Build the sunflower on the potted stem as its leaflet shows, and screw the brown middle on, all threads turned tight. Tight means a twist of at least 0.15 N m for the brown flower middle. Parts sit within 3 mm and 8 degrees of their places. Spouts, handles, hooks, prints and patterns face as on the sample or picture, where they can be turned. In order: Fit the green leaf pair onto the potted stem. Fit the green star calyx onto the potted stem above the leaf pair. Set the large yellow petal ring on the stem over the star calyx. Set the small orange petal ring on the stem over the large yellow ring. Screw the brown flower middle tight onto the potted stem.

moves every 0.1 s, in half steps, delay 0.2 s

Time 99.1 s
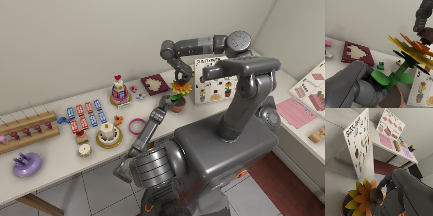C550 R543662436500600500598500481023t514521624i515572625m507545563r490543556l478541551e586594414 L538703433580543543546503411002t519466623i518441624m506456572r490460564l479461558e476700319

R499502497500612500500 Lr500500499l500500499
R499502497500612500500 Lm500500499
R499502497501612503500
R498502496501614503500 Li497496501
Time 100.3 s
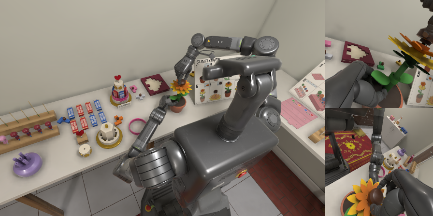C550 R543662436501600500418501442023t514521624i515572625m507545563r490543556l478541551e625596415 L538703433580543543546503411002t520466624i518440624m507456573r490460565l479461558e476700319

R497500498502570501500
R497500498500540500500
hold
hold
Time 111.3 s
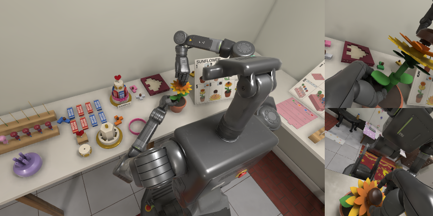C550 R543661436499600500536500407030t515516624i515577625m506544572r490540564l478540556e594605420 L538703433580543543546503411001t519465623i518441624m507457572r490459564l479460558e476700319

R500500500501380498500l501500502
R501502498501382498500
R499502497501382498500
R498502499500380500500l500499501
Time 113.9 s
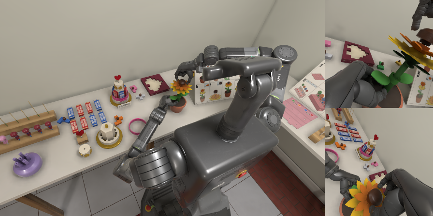C550 R543661436500600501410499544028t515517624i515576625m506544574r490540566l479539560e640602412 L538703433580543543546503411001t519465623i518441624m507457574r490459565l479460559e476700319

R499504497500526500500t500501500i500499500
R498504496500548500500t500505499i500494499m500500499r500500499l500501499
R498504496501570498500t501510498i501490498m500500497r500500497l501500497
R498502496499592497500t501510498i501488498l501500497e460488514
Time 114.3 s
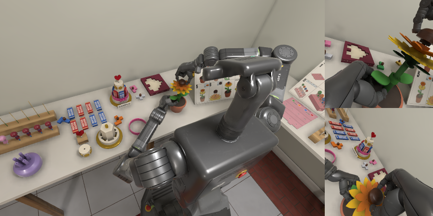C550 R543662436500600500417500556025t515519624i515574625m506544574r490540566l479539560e639601412 L538703433580542543546503411001t519465623i518441624m507457574r490459565l479460559e476700319

R497502498500606500500t501510499i501488498m500500497r500500497l501501497
R497502498500614500500m500500497r500500497l501500497
R498502499500616500500m500500497r500500497l500500498
R498502499500616500500m500500497r500500497l500500498e404480509
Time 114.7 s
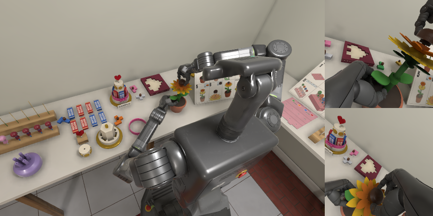C550 R543662436500600500466500594022t515521624i515573625m506544570r490540563l479540556e625596415 L538703433580543543546503411001t519465623i518441624m507457574r490459565l479460559e476700319

R499502497500616500500e404482502
R499502497501616498500t501510498m500500497r500501497l500501498
R499502497501616498500e423504501
R499502497500616500500m500500497l500501498e429496492
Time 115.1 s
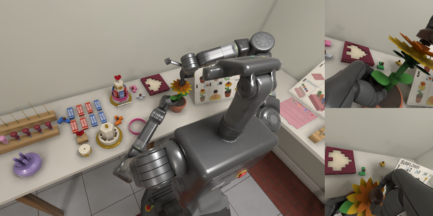C550 R543662436500600500543500590022t515521624i515573625m506544567r490540559l479540554e603591416 L538703433580542543546503411001t519465623i518441624m507457574r490459565l479460559e476700319

R499502497500614500500m500501498r499501499e439498491
R497502498500614500500
R498502499500616500500e468530508
R499502497500616500500r500501499l500501499
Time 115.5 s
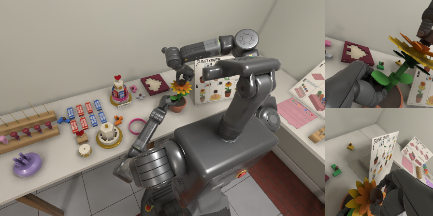C550 R543662436500600500594500534023t515521624i515573625m506544563r490541557l478541552e589591414 L538703433580543543546503411001t519465623i518441624m507457574r490459565l479460559e476700319

R499502497500616500500
R498502496500614500500
R499502497500614500500
R499502497502614501500
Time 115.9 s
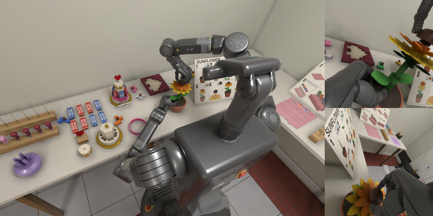C550 R543662436500600500590500456023t515521624i515573625m506545563r490542556l478542551e586596416 L538703433580543543546503411001t519465623i518441624m507457574r490459565l479460559e476700319

R499502497502616501500
R499500497500616500500
R499500497499616502500
R499502497499614502500
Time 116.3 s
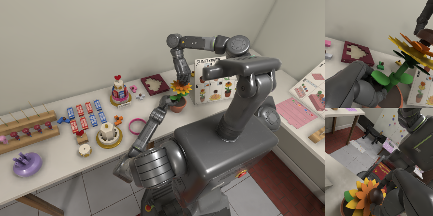C550 R543662436500600501533501405023t515521624i515572625m506545563r490542556l478542551e595599419 L538703433580543543546503411001t519465623i518441624m507457574r490459565l479460559e476700319

R499502497500614500500
R499500497500616500500e615506491
R499500497502616501500
R499502497502614501500e607506478
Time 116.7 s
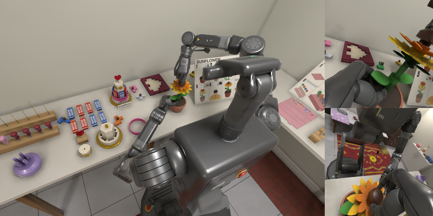C550 R543662436501600500457500410023t515521624i515572625m506545563r490542556l478542551e615597418 L538703433580543543546503411001t519465623i518441624m507457574r490459565l479460559e476700319

R498502499500610500500e596512476
R497500498499592502500e577518481
R497500498502570501500
R497500498502540501500e531504489
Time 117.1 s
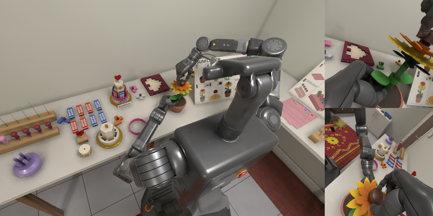C550 R543662436501600499406500465023t514521624i515572625m506545563r490542556l478542551e632597413 L538703433580542543546503411001t519465623i518441624m507457574r490459565l479460559e476700319

hold
R499500497500504500500
hold
hold
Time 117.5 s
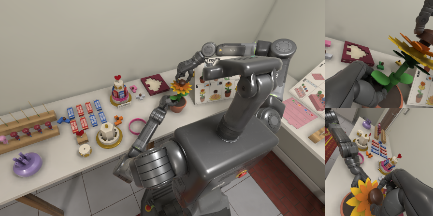C550 R543662436500600500401500489023t514521624i515572625m506545563r490542556l478542551e635595411 L538703433580543543546503411002t519465623i518441624m507457574r490459565l479460559e476700319

R497500498500496500500t501506499i501494499r500501500
R497500498501490498500t500501500i500499500r500501500
R498500499501472498500t500499500i500501500r500499500
R499500497500452500500t500499500i500502500r500499500
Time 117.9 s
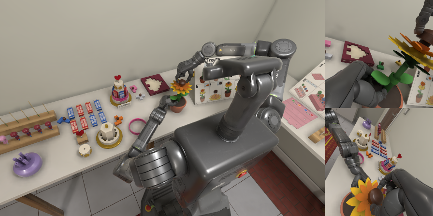C550 R543662436500600500401500486024t515520624i515573625m506545563r490543556l478542551e635596412 L538703433580543543546503411002t519465623i518441624m507457574r490459565l479460559e476700319

R499502497500422500500t499498500i500502500
R499504497500398500500t499497500i500502500
R497504498500384500500i500502500
R497502498498380499500t500498500m500499504r500499502l500499501
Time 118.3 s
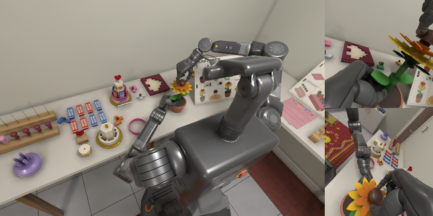C550 R544662436500600501418501442028t514518624i515576625m506545563r490542556l478542551e628602417 L538703433580543543546503411002t519465623i518441624m507457574r490459565l479460559e476700319

R498502496498380499500m500499507r500499506l501498505
R498502496500380500500m500499507r500499505l500499504e391516513
R499502497501380498500t501500500m500500506l500500504
R498502499501380498500m500500504r500500502l500499504
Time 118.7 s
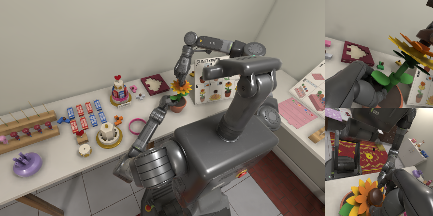C550 R543662436499600500496500400029t514516624i515577625m506543570r490540561l478540555e607607421 L538703433580542543546503411002t519465623i518441624m507457574r490459565l479460559e476700319

R498502499502380497500r500500502e416480486
R498502499501382498500r500500502l501499503e431456477
R499500497504380498500m500500501r500500502e450448475
R499502497501380498500r500500502
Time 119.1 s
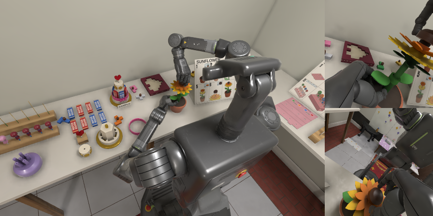C550 R543662436499600500562500421029t515516624i515577625m506543573r490540564l478539558e590602419 L538703433580543543546503411002t519466623i518441624m507457574r490459565l479460559e476700319

R498502499501380498500r500500502e491458480
R500500500500380500500
R498500499500382500500e529460488
R499502497498380499500
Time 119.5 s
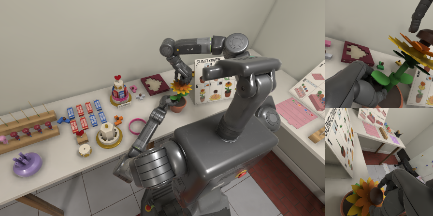C550 R543662436500600501600500492029t515516624i515577625m506543574r490540566l479539559e586592414 L538703433580542543546503411002t519466623i518441624m507457574r490459565l479460559e476700319

R498502499501382498500
R498502496500380500500
R498502496500380500500
R499500497500380500500
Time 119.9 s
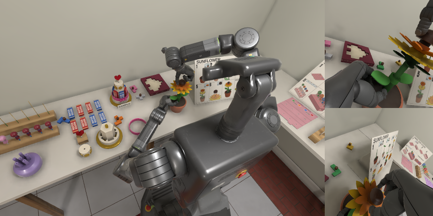C550 R543662436500600500575500567029t515516624i515577625m506543574r490540566l479539559e595587413 L538703433580542543546503411002t519466623i518441624m507457574r490459565l479460559e476700319

R498500499500382500500
R498502499500384500500
R498502499500382500500
R498502499500382500500e630550491
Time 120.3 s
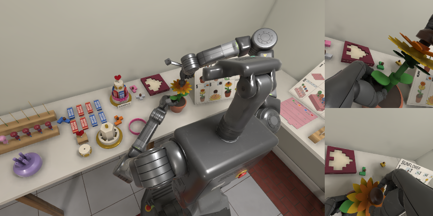C550 R543663436500600500503500600029t515516624i515577625m506543574r490540566l479539559e615588413 L538703433580542543546503411002t519466623i518441624m507457574r490459565l479460559e476700319

R498500499500392500500
R498500499502402501500
R497502501501414503500
R499502502499426502500
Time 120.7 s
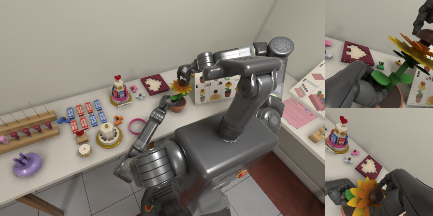C550 R543662435501600500434500575029t515516624i515577625m506543574r490540566l479539559e634595412 L538703433580543543546503411002t519466623i518441624m507457574r490459565l479460559e476700319

R499502502499446502500e532526495
R498502499500472500500
hold
hold
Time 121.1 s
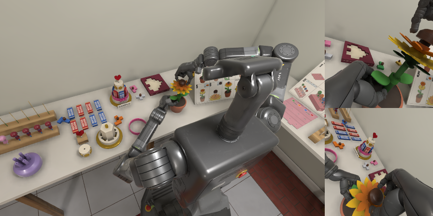C550 R543662436500600500410500544029t515516624i515577625m506543574r490540566l479539559e639599411 L538703433580543543546503411002t519466623i518441624m507457574r490459565l479460559e476700319

hold
hold
hold
R499506497
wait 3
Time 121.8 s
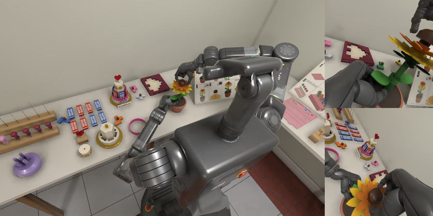C550 R543663436500600500410500544029t515516624i515577625m506543574r490540566l479539559e639599411 L538703433580542543546503411002t519466623i518441624m507457574r490459565l479460559e476700319

R498500496500502500500t500505500i500496500
R498498496500506500500i500495500
R498498496500514500500t500505500i500495500
R498500496500526500500t500504500i499500500
R498502496500548500500i500495499
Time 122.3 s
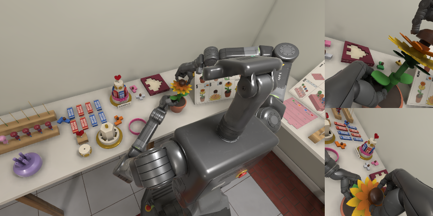C550 R543662436500600500412500547025t515520624i515575626m506543574r490540566l479539559e639599411 L538703433580542543546503411002t519466623i518441624m507457574r490459565l479460559e476700319

R498504496500570500500t501512497i501486497m500500498r500500498l500500498
R497502498500590500500t502520495i503477494m500500497r500500497e461498516
R497502498500606500500t502523494i503475493m500500497r500500497l501500497
R497502498500614500500i503474493m500500497r500500497
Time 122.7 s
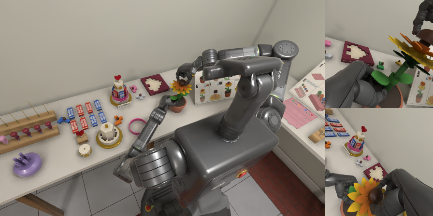C550 R544663436500600500434500575022t515522624i515574625m506543573r490540565l479539558e633595412 L538703433580542543546503411002t519466623i518441624m507457574r490459565l479460559e476699319

R497500498500616500500t503523494m500500497r500500497l501501497
R497502498500616500500m500500497r500500497e405484510
R498502496500616500500i504476493m500500497r500500497l500500498e405486503
R499502497500616500500m500500497r500501497l500500498e411490497
